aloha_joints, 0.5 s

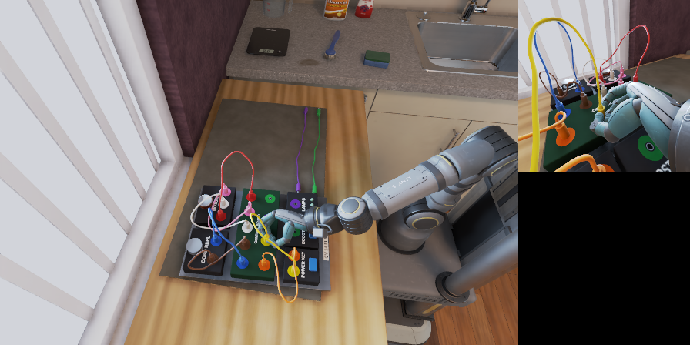R joints -1 -13 30 124 -65 24 147, 481 193 951, 57 55 -61, 71 -70 3, 0, tips 18 29 90, 19 48 91, 5 29 84. Torso joints 358. Base. Camera 448 507 1623, 9 -61 -79, -99 -14 -1
[-0.012, -0.224, 0.522, 2.165, -1.129, 0.423, 2.564, 0.00, 0.018, 0.029, 0.090, 0.019, 0.048, 0.091, 0.005, 0.029, 0.084, 0.358, 0.000, 0.000, 0.000]

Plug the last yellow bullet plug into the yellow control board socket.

[-0.052, -0.281, 0.466, 2.179, -1.017, 0.419, 2.451, 0.06, 0.017, 0.023, 0.090, 0.019, 0.054, 0.091, 0.005, 0.031, 0.077, 0.358, 0.000, 0.000, 0.000]
